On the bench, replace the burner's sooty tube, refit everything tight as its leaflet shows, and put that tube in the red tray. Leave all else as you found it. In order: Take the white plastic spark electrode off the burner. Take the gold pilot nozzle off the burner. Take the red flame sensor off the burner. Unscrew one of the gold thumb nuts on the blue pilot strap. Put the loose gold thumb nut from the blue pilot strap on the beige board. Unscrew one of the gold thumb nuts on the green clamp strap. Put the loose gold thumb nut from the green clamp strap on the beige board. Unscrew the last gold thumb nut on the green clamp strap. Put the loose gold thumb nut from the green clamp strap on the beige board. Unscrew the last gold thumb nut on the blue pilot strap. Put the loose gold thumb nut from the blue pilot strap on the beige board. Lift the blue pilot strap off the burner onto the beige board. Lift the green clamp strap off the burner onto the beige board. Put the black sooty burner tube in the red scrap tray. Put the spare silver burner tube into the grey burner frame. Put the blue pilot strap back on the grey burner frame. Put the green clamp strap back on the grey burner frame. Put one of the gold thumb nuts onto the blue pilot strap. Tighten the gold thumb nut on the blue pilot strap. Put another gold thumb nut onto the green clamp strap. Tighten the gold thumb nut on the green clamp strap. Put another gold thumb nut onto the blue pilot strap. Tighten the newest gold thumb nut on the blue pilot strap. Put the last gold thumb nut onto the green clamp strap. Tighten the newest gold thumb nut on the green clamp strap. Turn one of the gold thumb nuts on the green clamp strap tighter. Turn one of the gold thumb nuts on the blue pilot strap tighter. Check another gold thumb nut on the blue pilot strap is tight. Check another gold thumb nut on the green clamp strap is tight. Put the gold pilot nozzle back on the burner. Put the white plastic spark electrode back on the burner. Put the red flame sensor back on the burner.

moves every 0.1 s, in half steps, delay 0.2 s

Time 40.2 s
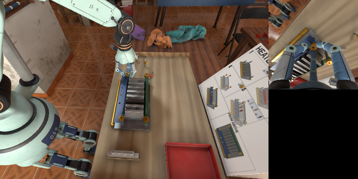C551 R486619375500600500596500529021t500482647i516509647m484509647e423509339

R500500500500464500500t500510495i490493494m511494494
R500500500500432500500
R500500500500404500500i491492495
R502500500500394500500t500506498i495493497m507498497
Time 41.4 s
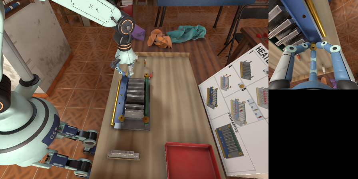C551 R486619375500600500445500584018t500483647i515509646m485509646e423509339

R500502500500392500500
R500502500498392500500i496494497
R500502500498398500500
R500502500500438500500
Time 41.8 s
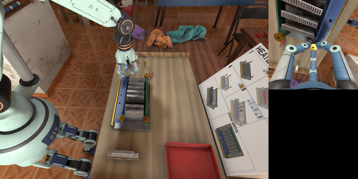C551 R486619375500600500401500517018t500483647i515509646m485509646e423509339

R500502500500478500500
hold
hold
R500496500t500503499i498497499m503498499
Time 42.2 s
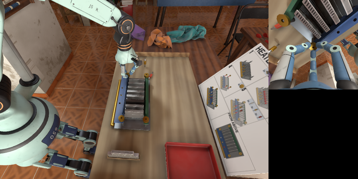C551 R486619375500600500402500478018t500483647i515509646m485509646e423509339

R498492500500508500500t500499500i499500500m500499500
R498490500500544500500t500497500i502502500m498501500
R500492500500582500500t500495500i504503500m496503500
R500496502500598500500t500495500i503502500m497502500
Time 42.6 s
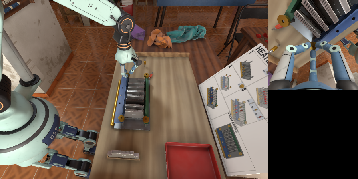C551 R485618375500600500401500485016t500484647i514507646m486508646e422508339

R500500500502602500500t500497500i502501501
R500500500502604500500i501501501m499500501
R500498500500602500500i501501501
R500500500500602500500
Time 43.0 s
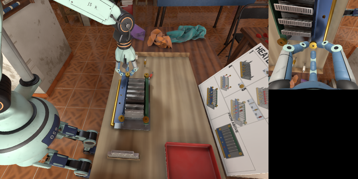C551 R486617375500600500423500563026t500478647i518510646m482510646e422508339

R500500500500600500500
R500500500500602502500
R500500500502602500500
R500500500502602500500
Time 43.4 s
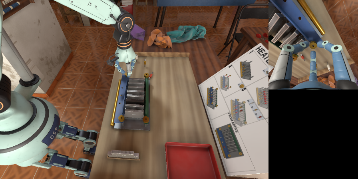C551 R486617375500600500479500598026t500478647i518511647m482510647e422508339

R500500500500602500500
R500500500500602500500
R500502500500602500500
R500504500500602500500
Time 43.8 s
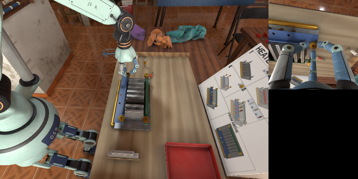C551 R486617376500600500562500579026t500478647i518511647m482510647e422508339

R500508500502596500500
R500508500502560500500
R500508500
R500506500500502500500
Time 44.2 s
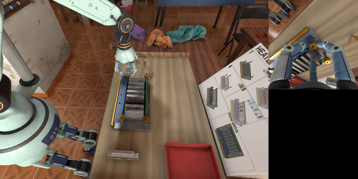C551 R485618375500600500596500528026t500478647i518511647m482510647e422508339

hold
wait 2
R500500500500498500500t500506500i496497500m505498500
R500500500500494500500
R500500500500492500500t500506500i495497500m505497500
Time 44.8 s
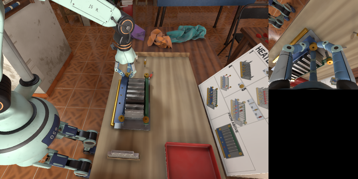C551 R485619375500600500597500525026t500478647i518511647m482510647e423509339

R500502500500490500500t500502499i498499499m502498499
R500502500500478500500t500505497i494496496m507496496
R500502500500462500500t500508496i490494494m511494494
R500502500500432500500t500509496i488492494m513494494
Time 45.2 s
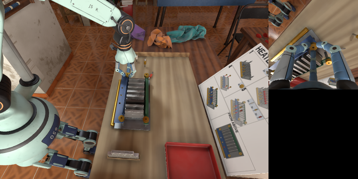C551 R485619375500600500595500530020t500482648i516510648m484509648e423509339

R500500500498404500500i489493495
R500500500498394500500i490493495
R500502500500392500500m512495494
R500500500500392500500
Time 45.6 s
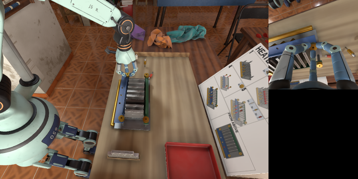C551 R485619375500600500569500572018t500483647i515509646m485508647e423509339

R500500500500392500500
R500502500498390500500
R500502500498392500500
R500500502500392500500
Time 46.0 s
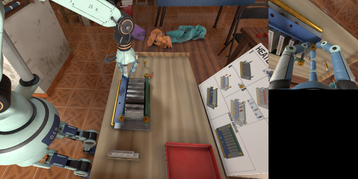C551 R485619375500600500484500599018t500483647i515509646m485508647e423509339

R500500500500390500500
R500502500500390500500
R500502502500392500500
R500500500500392500500
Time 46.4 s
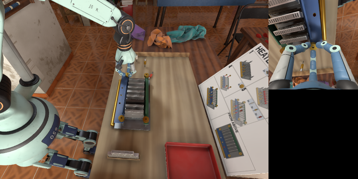C551 R486619375500600500422500563018t500483647i515509646m485508647e423509339

R500500500500398500500
R500502500500436500500
R500502500500476500500
hold
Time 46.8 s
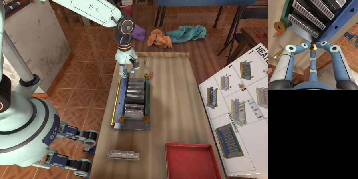C551 R486619375500600500401500489018t500483647i515509646m485508646e423509339

hold
R500496500t500507497i492495496m509496496
R500492500500508500500t500502499i497498499m503499499
R500490502500544500500t500499500i501501500m499500500
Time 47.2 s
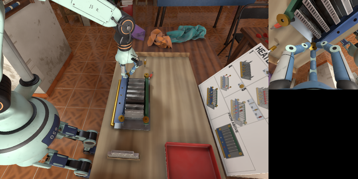C551 R486619375500600500402500478018t500483647i515509646m485508646e423509339

R500494500500582500500t500493501i506504501m494502501
R500496500500598500500m494503501
R500498500500602500500
R500498500500602500500t500498500
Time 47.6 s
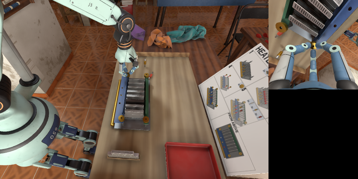C551 R486617375500600500402500520021t500481646i516509646m484509646e422508339

R500500500500602500500
R500500500500602500500
R500500500500604500500
R500500500500602500500
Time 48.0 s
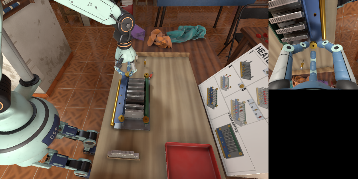C551 R486617375500600500444500583026t500479646i519511646m482510647e422508339

R500500500500600500500
R500500500500602500500
R500500500502602500500
R500500500502602500500
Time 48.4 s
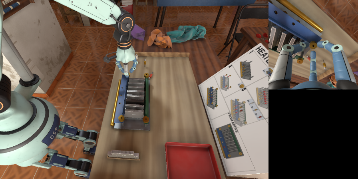C551 R486617375500600500518500598027t500478646i519511646m482510647e422508339

R500500500500602500500
R500504500500602500500
R500508500500596500500
R500510500500558500500
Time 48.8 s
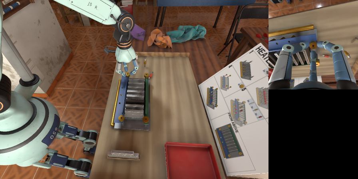C551 R486617375500600500576500565027t500478646i519511646m482511647e422508339

R500508500502520500500
hold
hold
hold
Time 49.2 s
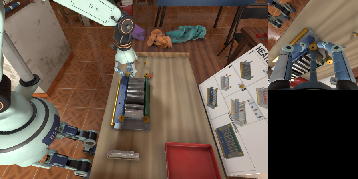C551 R486619375500600500597500525027t500478646i519511646m482510647e423509339

R500502500500496500500t500504500i496498500m504498500
R500502500500494500500
R500502500500494500500t500504500m504498500
R500500500500490500500t500500501i499500500m501500500
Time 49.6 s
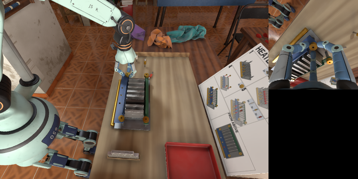C551 R486619375500600500597500526025t500479646i518510646m482510647e423509339

R500500500498478500500t500503499i496497498m505497498
R500502500498460500500t500506497i492495496m509495495
R500502500500430500500t500509496i489493494m512494494
R500500500500402500500t500505497i494495497m508497496
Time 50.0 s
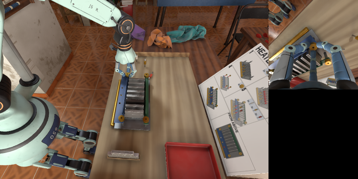C551 R486619375500600500594500535021t500481647i516510647m484509647e423509339

R500500500500392500500t500505498i494495497
R500500500500388500500t500506497i492495496m509496495
R500500500500388500500t500507497i491494496m510495495
R500500500498386500500t500508496i491494495
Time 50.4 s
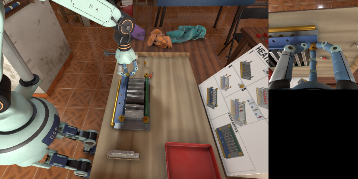C551 R486619375500600500552500586019t500482646i515509646m485508646e423509339

R500500500498386500500
R500500500500386500500
R500500500500386500500m511495495
R500500500500388500500
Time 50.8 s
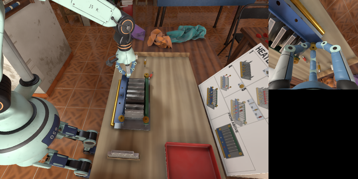C551 R486619375500600500470500595018t500483646i515509646m485508646e423509339

R500500500500386500500
R500500500500386500500
R500500500500386498500
R500500500500396498500
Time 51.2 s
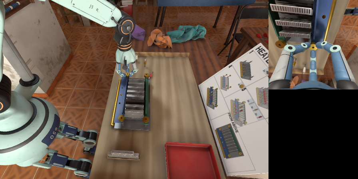C551 R486619375500600500404499528018t500483646i515508646m485508646e423509339

R500500500498436500500
hold
R500500500500496500500t500506498i493495497m509496496
Rt500505498i495496498m507497497
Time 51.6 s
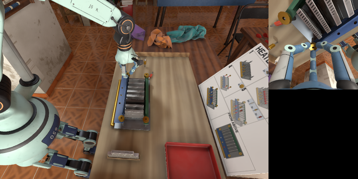C551 R486619375500600500405500470018t500483646i515508646m485508646e423509339

hold
Rt500504499i496497498m505498498
R500496500t500501499i498499499m502499499
R500492500500508500500t500499500i501500500m499500500
R500490502500546500500t500498500i502501500m498501500
